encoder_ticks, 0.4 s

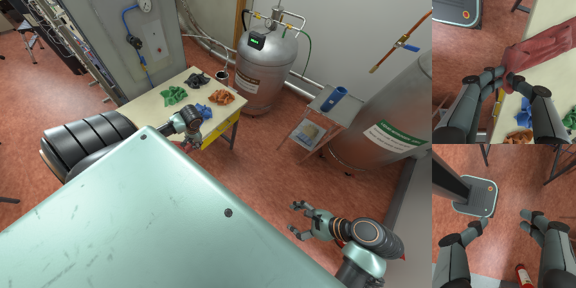R joints -12 6 126 34 -112 -1, 322 -155 922, -5 43 -90, 96 25 7, 55, tips 0 -36 145, 12 35 147, -12 36 147. L joints -19 39 120 31 -98 -66, 323 380 879, -1 11 -99, -11 99 11, 1, tips 0 12 146, 12 -6 148, -12 -7 148. Torso joints 803. Base. Head 40 60. Camera 103 44 1548, 38 32 -87, 64 -77 0
1907,2121,3485,2439,773,2041,55,0,-36,145,12,35,147,-12,36,147,1837,2487,3418,2397,932,1297,1,0,12,146,12,-6,148,-12,-7,148,803,0,0,2048,2504,2730

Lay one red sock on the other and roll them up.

1907,2121,3485,2439,773,2041,55,0,-36,145,12,36,147,-12,35,147,1690,2835,3331,2836,1328,1336,0,0,-16,131,12,16,136,-12,15,136,803,0,0,2048,2503,2730
